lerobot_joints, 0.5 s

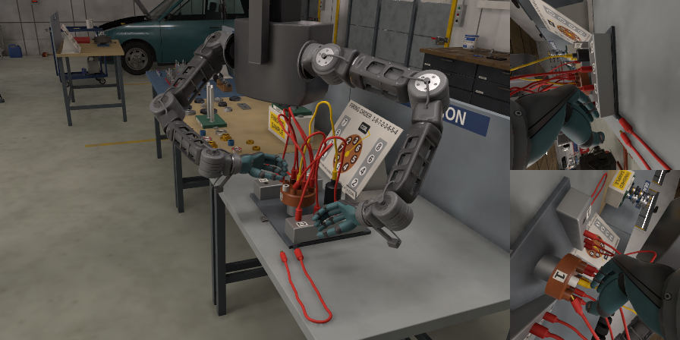R joints 54 6 -91 80 -40 71 0, 234 216 956, -36 91 -19, -93 -37 3, 26, tips 15 26 124, 21 68 126, 4 67 125, -12 68 122. L joints 32 87 -71 83 -27 82 -18, 346 446 899, 48 -66 -57, 81 58 1, 28, tips 15 -25 124, 21 -69 125, 4 -68 125, -13 -69 122. Torso joints 405. Base. Camera 1226 975 1500, -69 -61 -39, -66 75 2
{"right_j1.pos": 53.8, "right_j2.pos": 5.6, "right_j3.pos": -91.1, "right_j4.pos": 79.6, "right_j5.pos": -40.0, "right_j6.pos": 70.5, "right_j7.pos": -0.1, "right_grip.pos": 27, "right_thumb_x.pos": 14.5, "right_thumb_y.pos": 26.4, "right_thumb_z.pos": 124.5, "right_index_x.pos": 21.1, "right_index_y.pos": 68.1, "right_index_z.pos": 125.7, "right_middle_x.pos": 3.5, "right_middle_y.pos": 67.3, "right_middle_z.pos": 125.3, "right_ring_x.pos": -12.1, "right_ring_y.pos": 67.9, "right_ring_z.pos": 121.9, "left_j1.pos": 31.7, "left_j2.pos": 86.9, "left_j3.pos": -70.8, "left_j4.pos": 82.6, "left_j5.pos": -26.5, "left_j6.pos": 81.8, "left_j7.pos": -17.8, "left_grip.pos": 29, "left_thumb_x.pos": 14.9, "left_thumb_y.pos": -25.3, "left_thumb_z.pos": 124.0, "left_index_x.pos": 20.7, "left_index_y.pos": -68.6, "left_index_z.pos": 125.0, "left_middle_x.pos": 4.5, "left_middle_y.pos": -68.2, "left_middle_z.pos": 125.3, "left_ring_x.pos": -12.7, "left_ring_y.pos": -69.0, "left_ring_z.pos": 121.7, "t1.pos": 405.3, "forward.pos": 0.0, "left.pos": 0.0, "turn_left.pos": 0.0}

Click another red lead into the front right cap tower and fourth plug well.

{"right_j1.pos": 53.8, "right_j2.pos": 5.6, "right_j3.pos": -91.1, "right_j4.pos": 79.6, "right_j5.pos": -40.0, "right_j6.pos": 70.5, "right_j7.pos": -0.1, "right_grip.pos": 28, "right_thumb_x.pos": 14.7, "right_thumb_y.pos": 26.2, "right_thumb_z.pos": 124.5, "right_index_x.pos": 21.1, "right_index_y.pos": 68.2, "right_index_z.pos": 125.7, "right_middle_x.pos": 3.6, "right_middle_y.pos": 67.5, "right_middle_z.pos": 125.4, "right_ring_x.pos": -12.1, "right_ring_y.pos": 68.0, "right_ring_z.pos": 121.9, "left_j1.pos": 32.1, "left_j2.pos": 89.1, "left_j3.pos": -70.1, "left_j4.pos": 86.2, "left_j5.pos": -26.3, "left_j6.pos": 73.6, "left_j7.pos": -10.4, "left_grip.pos": 30, "left_thumb_x.pos": 15.0, "left_thumb_y.pos": -25.3, "left_thumb_z.pos": 124.0, "left_index_x.pos": 20.7, "left_index_y.pos": -68.4, "left_index_z.pos": 125.0, "left_middle_x.pos": 4.4, "left_middle_y.pos": -68.7, "left_middle_z.pos": 125.3, "left_ring_x.pos": -12.7, "left_ring_y.pos": -69.0, "left_ring_z.pos": 121.6, "t1.pos": 405.3, "forward.pos": -0.1, "left.pos": 0.0, "turn_left.pos": 0.0}
